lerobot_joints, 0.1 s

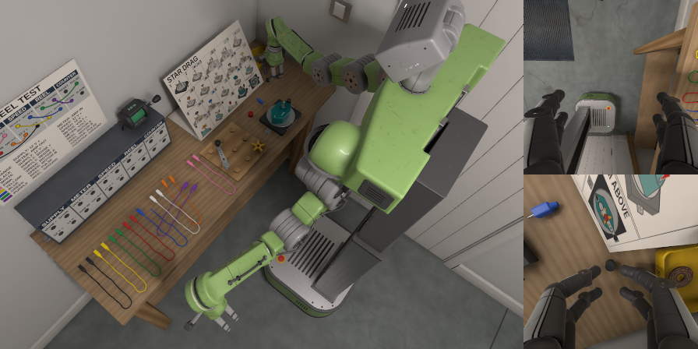R joints 16 49 -8 48 146 107 154, 628 -357 39, 0 1 -100, 91 -42 0, 26, tips 18 -21 147, 18 21 147, -18 21 147, -18 -21 147. L joints 80 -21 68 70 112 158 -148, 151 566 152, 1 -1 -100, 100 0 1, 126, tips 18 74 147, 18 -74 147, -18 -74 147, -18 74 147. Torso joints 782. Base. Camera -26 639 1309, 26 -39 -88, -79 -62 4
{"right_j1.pos": 16.5, "right_j2.pos": 49.2, "right_j3.pos": -8.0, "right_j4.pos": 47.6, "right_j5.pos": 146.1, "right_j6.pos": 107.5, "right_j7.pos": 154.0, "right_grip.pos": 20, "right_thumb_x.pos": 18.4, "right_thumb_y.pos": -20.9, "right_thumb_z.pos": 146.8, "right_index_x.pos": 18.4, "right_index_y.pos": 20.7, "right_index_z.pos": 146.6, "right_middle_x.pos": -18.4, "right_middle_y.pos": 20.9, "right_middle_z.pos": 147.1, "right_ring_x.pos": -18.4, "right_ring_y.pos": -21.2, "right_ring_z.pos": 146.8, "left_j1.pos": 79.9, "left_j2.pos": -21.2, "left_j3.pos": 67.8, "left_j4.pos": 69.6, "left_j5.pos": 112.0, "left_j6.pos": 157.8, "left_j7.pos": -148.1, "left_grip.pos": 100, "left_thumb_x.pos": 18.4, "left_thumb_y.pos": 74.0, "left_thumb_z.pos": 146.6, "left_index_x.pos": 18.4, "left_index_y.pos": -74.1, "left_index_z.pos": 146.5, "left_middle_x.pos": -18.4, "left_middle_y.pos": -74.1, "left_middle_z.pos": 146.5, "left_ring_x.pos": -18.4, "left_ring_y.pos": 74.1, "left_ring_z.pos": 146.5, "t1.pos": 781.6, "forward.pos": 0.0, "left.pos": 0.0, "turn_left.pos": 0.0}

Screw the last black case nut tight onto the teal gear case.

{"right_j1.pos": 16.5, "right_j2.pos": 49.7, "right_j3.pos": -8.7, "right_j4.pos": 46.2, "right_j5.pos": 147.1, "right_j6.pos": 105.3, "right_j7.pos": 155.0, "right_grip.pos": 20, "right_thumb_x.pos": 18.4, "right_thumb_y.pos": -21.0, "right_thumb_z.pos": 146.9, "right_index_x.pos": 18.4, "right_index_y.pos": 20.6, "right_index_z.pos": 146.7, "right_middle_x.pos": -18.4, "right_middle_y.pos": 21.6, "right_middle_z.pos": 146.5, "right_ring_x.pos": -18.4, "right_ring_y.pos": -21.6, "right_ring_z.pos": 146.6, "left_j1.pos": 79.8, "left_j2.pos": -21.2, "left_j3.pos": 67.8, "left_j4.pos": 69.6, "left_j5.pos": 112.0, "left_j6.pos": 157.9, "left_j7.pos": -148.1, "left_grip.pos": 100, "left_thumb_x.pos": 18.4, "left_thumb_y.pos": 74.0, "left_thumb_z.pos": 146.6, "left_index_x.pos": 18.4, "left_index_y.pos": -74.1, "left_index_z.pos": 146.5, "left_middle_x.pos": -18.4, "left_middle_y.pos": -74.1, "left_middle_z.pos": 146.5, "left_ring_x.pos": -18.4, "left_ring_y.pos": 74.1, "left_ring_z.pos": 146.5, "t1.pos": 781.6, "forward.pos": 0.0, "left.pos": 0.0, "turn_left.pos": 0.0}
